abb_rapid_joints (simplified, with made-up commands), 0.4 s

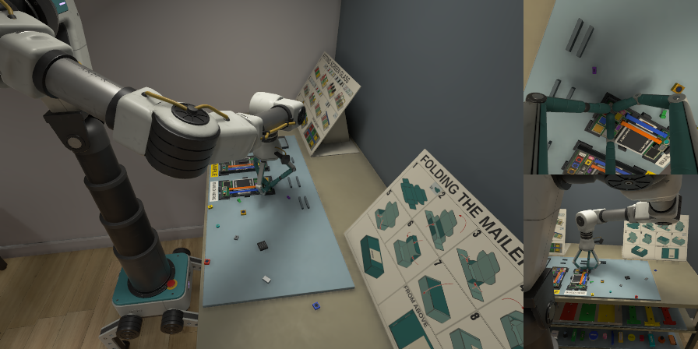R joints 65 29 -89 81 -111 76 55, 509 -64 9, 0 0 -100, -100 -1 0, 6, tips 0 -7 166, 9 5 167, -10 5 168. Torso joints 522. Base. Camera 432 -774 633, 6 79 -61, 99 -11 -4
MoveAbsJ [64.6,29.1,-89.0,81.5,-111.1,75.7,54.6], v10, fine, tool0;
g_MoveTo 6.2;
Set_thumb [0.0,-7.4,166.4];
Set_index [9.2,4.5,167.5];
Set_middle [-9.5,4.9,167.7];
Set_torso [521.7];
Set_base [0.0,0.0,0.0];

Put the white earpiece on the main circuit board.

MoveAbsJ [64.0,28.5,-89.2,80.1,-111.4,75.0,54.0], v20, fine, tool0;
g_MoveTo 2.4;
Set_thumb [0.0,-8.1,166.5];
Set_index [6.3,4.0,166.4];
Set_middle [-6.6,4.3,166.5];
Set_base [0.0,0.2,0.0];
